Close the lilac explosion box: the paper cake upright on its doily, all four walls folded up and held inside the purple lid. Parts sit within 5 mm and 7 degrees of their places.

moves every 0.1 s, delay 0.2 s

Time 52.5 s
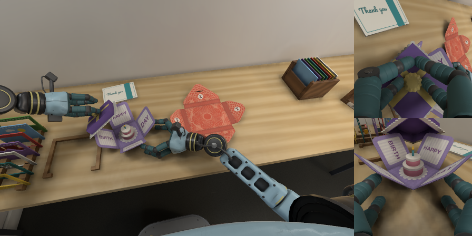C554 R478631323407524527528500596084t519450631i519550631m481550631r481450631e583617253 L433610339562564545578441477000t519509628i519495627m481480631r481519631e382584240 E489554

R482499504 L526486492503500508500
R484499504 L527488492502500507500
R485500503 L526490492502500506500
R487500503 L524492493501500504500
R489500503 L521494493
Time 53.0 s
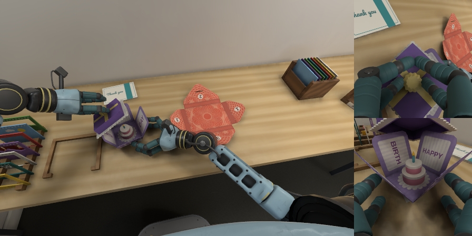C554 R471631325407524527528500596084t519450631i519550631m481550631r481450631e577619256 L442605336554570548584452476000t519509628i519495627m481480631r481519631e382582241 E489554

R491499502 L518496494e502499506
R492499502 L515498495500500501500
R491499502 L511500496
R490499502 L509500497501500502500
R491500502 L508501497501501504500
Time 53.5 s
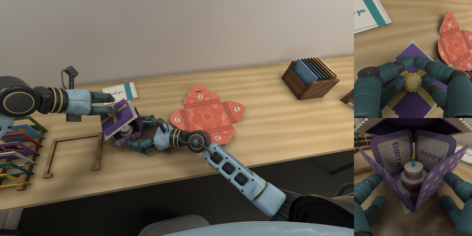C554 R466631326407524527528500596084t519450631i519550631m481550631r481450631e573620258 L449604334551571548586455475000t519509628i519495627m481480631r481519631e383582244 E489554

R494500501 L508502497502500507500
R497499501 L510504496503500511500
R499499500 L512505496504500515500
L513507496505500517500
Re496501498 L513509496505500518500
